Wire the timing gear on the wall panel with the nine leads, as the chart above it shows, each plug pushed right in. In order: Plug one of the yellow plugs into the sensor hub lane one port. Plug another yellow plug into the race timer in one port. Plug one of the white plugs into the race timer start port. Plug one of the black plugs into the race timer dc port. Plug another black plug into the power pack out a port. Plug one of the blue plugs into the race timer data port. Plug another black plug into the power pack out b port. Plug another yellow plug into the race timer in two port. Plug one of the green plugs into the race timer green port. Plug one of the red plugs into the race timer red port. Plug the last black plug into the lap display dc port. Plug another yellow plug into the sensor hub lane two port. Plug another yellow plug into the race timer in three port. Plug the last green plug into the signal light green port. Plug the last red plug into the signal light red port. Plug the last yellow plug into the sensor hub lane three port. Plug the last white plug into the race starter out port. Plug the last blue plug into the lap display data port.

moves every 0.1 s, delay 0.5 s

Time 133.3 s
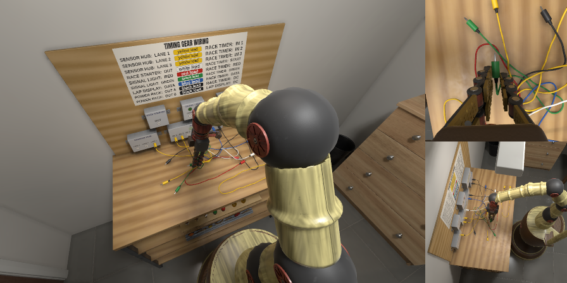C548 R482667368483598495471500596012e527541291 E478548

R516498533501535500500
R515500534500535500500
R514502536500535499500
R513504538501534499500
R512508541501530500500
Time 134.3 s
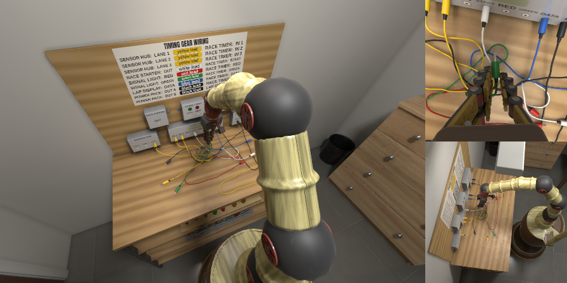C548 R496667405491599514585500553012e527546306 E478548

R498505504
hold
hold
hold
hold
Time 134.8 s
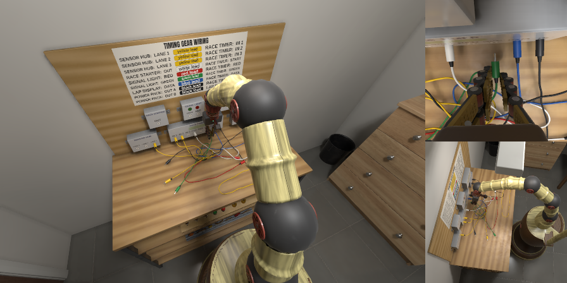C548 R497677420494599516593500536012e525555320 E478548

hold
R500498501499499500500
R499498503
R499498505499500500500
R499498505
R499498505
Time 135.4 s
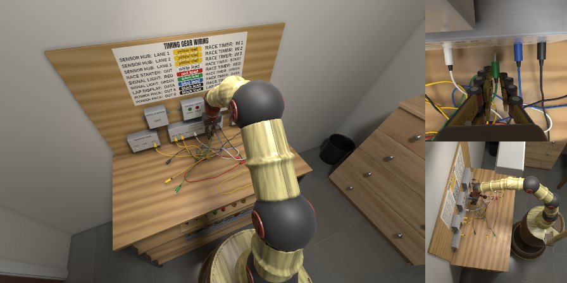C548 R497678421494598516593500536012e524556322 E478548

R498498504
R498498504
R498498505
R498498505
hold
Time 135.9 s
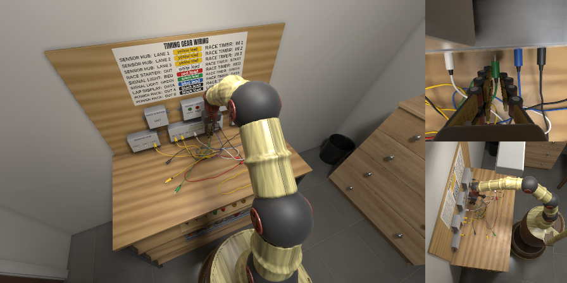C548 R496678424494599515593500537012e524557324 E478548

hold
hold
hold
R499498501501500500500
R499498503
